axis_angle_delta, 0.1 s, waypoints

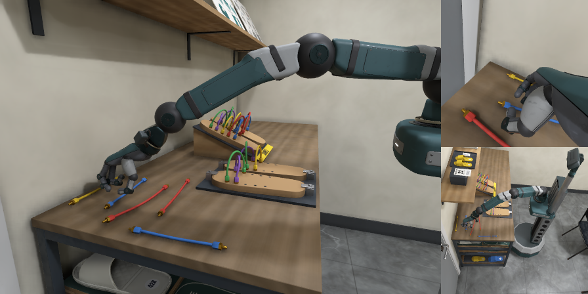R 740 431 32, -3 34 -94, 99 11 1, 13, tips 17 27 106, 17 67 107, 6 44 74. Base. Camera 219 822 307, 48 -84 -25, -87 -50 1

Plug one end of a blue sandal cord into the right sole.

position: 0.4 0.5 -0.9; rotation: 0.25 -0.36 -0.90 0.4; gripper: 1.3; thumb: 0.0 0.0 0.0; index: 0.0 0.0 0.0; middle: -0.1 0.0 0.0
base: 0.0 0.0 0.0
